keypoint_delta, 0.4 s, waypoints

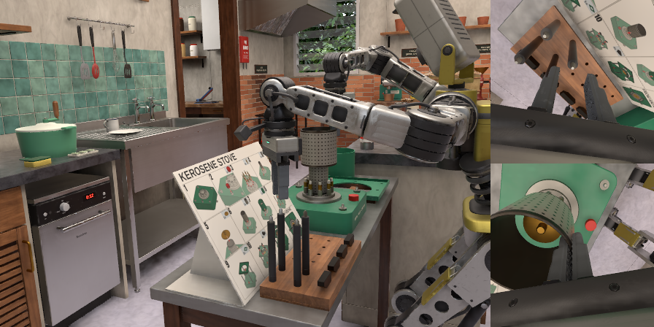R 272 177 1301, 1 100 1, 99 -1 14, 3. L 66 240 870, 0 100 -1, -21 0 98, 32. Base. Camera 1207, -1 20 98, 100 4 0

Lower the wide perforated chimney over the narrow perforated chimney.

R499532498503499500494500499 L500500500 B500500500
